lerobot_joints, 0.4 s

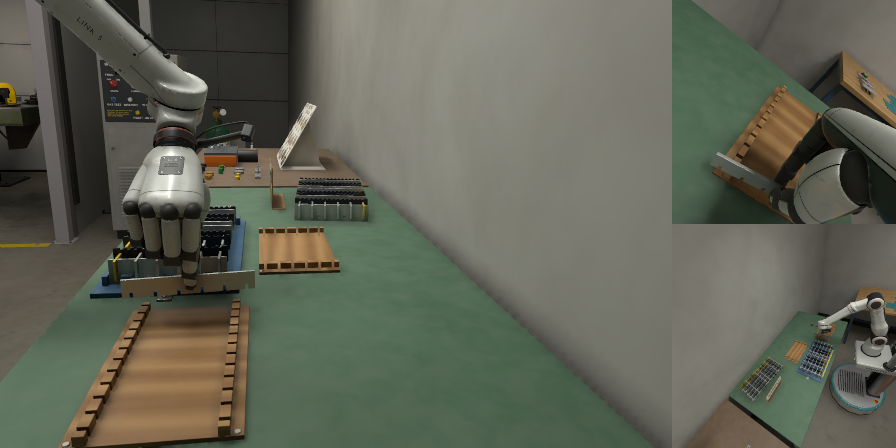R joints -2 17 117 -62 74 108, 518 -118 63, 1 0 -100, -19 -98 0, 0, tips 21 57 176, 24 76 178, 9 62 94, -14 58 84, -30 58 76. Torso joints 524. Base. Camera 482 -863 344, 33 91 -26, 94 -34 2
{"j1.pos": -2.1, "j2.pos": 16.6, "j3.pos": 117.5, "j4.pos": -61.9, "j5.pos": 73.6, "j6.pos": 107.9, "grip.pos": 0, "thumb_x.pos": 21.2, "thumb_y.pos": 56.8, "thumb_z.pos": 176.0, "index_x.pos": 23.7, "index_y.pos": 76.3, "index_z.pos": 177.5, "middle_x.pos": 8.8, "middle_y.pos": 61.6, "middle_z.pos": 94.3, "ring_x.pos": -13.9, "ring_y.pos": 57.6, "ring_z.pos": 83.9, "little_x.pos": -30.2, "little_y.pos": 57.5, "little_z.pos": 75.6, "t1.pos": 523.8, "forward.pos": 0.0, "left.pos": 0.0, "turn_left.pos": 0.0}

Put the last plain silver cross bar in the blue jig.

{"j1.pos": -10.7, "j2.pos": 15.6, "j3.pos": 113.1, "j4.pos": -61.3, "j5.pos": 88.0, "j6.pos": 104.5, "grip.pos": 0, "thumb_x.pos": 22.7, "thumb_y.pos": 70.5, "thumb_z.pos": 171.5, "index_x.pos": 26.0, "index_y.pos": 62.3, "index_z.pos": 172.0, "middle_x.pos": 8.9, "middle_y.pos": 62.6, "middle_z.pos": 90.0, "ring_x.pos": -14.2, "ring_y.pos": 59.7, "ring_z.pos": 79.6, "little_x.pos": -30.1, "little_y.pos": 58.4, "little_z.pos": 73.1, "t1.pos": 523.8, "forward.pos": 0.0, "left.pos": -0.1, "turn_left.pos": 0.0}
